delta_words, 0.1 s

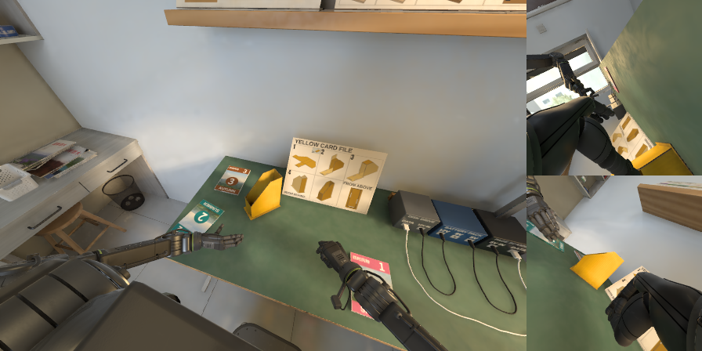R 191 606 246, -18 88 44, -33 -48 82, 0, tips 18 37 68, 15 39 104, 5 36 62, -9 33 56, -19 32 50. L -125 642 334, 56 31 77, -81 0 59, 81, tips 13 10 103, 17 -86 105, 3 -90 105, -11 -90 102, -23 -88 86. Base. Head 22 44. Camera 734, 0 70 71, 100 0 0

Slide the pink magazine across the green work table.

R right 1 near 1 tipaway 0t500501500i499501501m500500500r500500500l500500500 L right 1 up 1 near 1 tipaway 0t500500500i500497499m500500500r500500500l500500500 B495441548
